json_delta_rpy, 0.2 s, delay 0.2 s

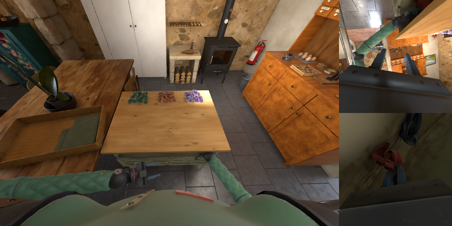R 620 -187 616, 73 67 -16, -42 62 66, 10. L 312 71 892, 30 -88 -38, 92 16 36, 51. Base. Head 0 50. Camera 133 2 1608, 64 0 -77, 0 -100 0

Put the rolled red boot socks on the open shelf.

{"right": {"position": {"x": 1.0, "y": -2.0, "z": -5.1}, "rotation": {"roll": 0.9, "pitch": 2.9, "yaw": -0.3}, "grip": 0.05}}
